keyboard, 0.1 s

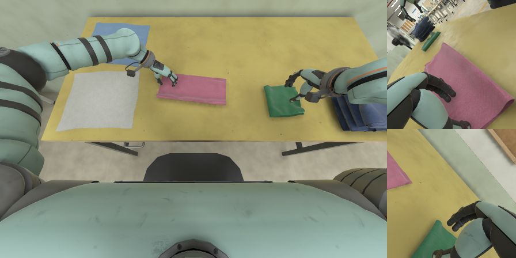R 325 370 256, 0 100 2, 0 -2 100, 44, tips 13 11 104, 18 68 105, 4 68 105. L -122 503 393, 2 100 0, -99 2 11, 45, tips 13 -11 104, 18 -68 105, 4 -68 105. Base. Head 0 63. Camera 1324, 0 95 32, 100 0 0

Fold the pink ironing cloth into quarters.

L> f1 x1
